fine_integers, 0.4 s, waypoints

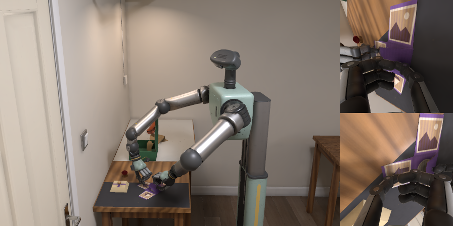R 546 -66 17, -25 23 -94, -69 64 34, 0, tips 0 0 145, 23 11 108, 0 12 109, -23 11 108. L 460 12 28, 50 -46 -73, -54 49 -68, 0, tips 0 1 145, 23 -11 108, 0 -11 108, -23 -11 108. Base. Camera 569 1810 1073, -9 -95 -31, -99 10 0
54598,-6619,1687,11884,-27155,-4750,0,0,31,14480,2303,1117,10847,0,1171,10855,-2303,1082,10850,45977,1249,2771,-10776,24526,-9651,0,0,107,14528,2303,-1082,10839,0,-1094,10816,-2303,-1083,10839,0,0,0

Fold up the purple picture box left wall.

54835,-6930,1937,11947,-27289,-4424,168,0,-806,14881,2303,1090,10874,0,1277,10975,-2303,1131,10888,46239,934,1443,-10765,24498,-9695,0,0,91,14543,2303,-1127,10906,0,-1154,10782,-2303,-1127,10906,24,-43,0
